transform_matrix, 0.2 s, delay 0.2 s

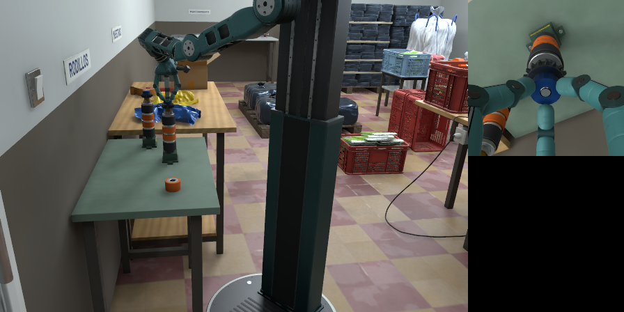R 42 -568 278, 1 0 -100, 99 -11 1, 26, tips 0 -21 152, 18 10 152, -18 10 153. Base. Camera 1015 725 636, -68 -64 -36, -69 72 2
matrix: 0.110 0.994 0.006 0.042 0.994 -0.110 -0.005 -0.568 -0.004 0.007 -1.000 0.278; gripper: 0.026; thumb: 0.000 -0.021 0.152; index: 0.018 0.010 0.152; middle: -0.018 0.010 0.153
base: 0.000 0.000 0.000

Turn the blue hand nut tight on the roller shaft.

matrix: -0.105 0.994 -0.006 0.042 0.994 0.105 0.001 -0.567 0.002 -0.006 -1.000 0.283; gripper: 0.025; thumb: 0.000 -0.021 0.153; index: 0.018 0.011 0.153
